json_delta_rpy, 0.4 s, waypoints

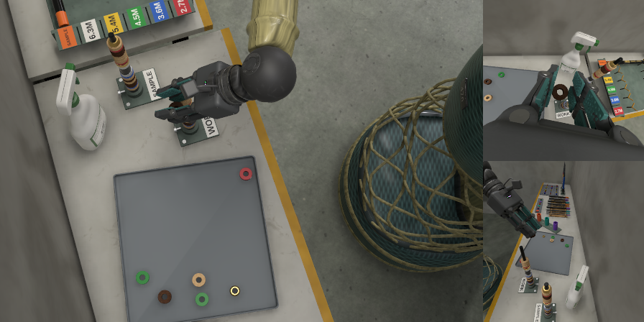R 769 103 343, 71 3 -71, 4 -100 -1, 29. Camera 642 452 1371, -1 -24 -97, -100 -8 2

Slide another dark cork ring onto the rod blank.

{"arm": {"position": {"x": -1.3, "y": -61.0, "z": 6.6}, "rotation": {"roll": 0.0, "pitch": 0.0, "yaw": -1.9}, "grip": 0.00}}
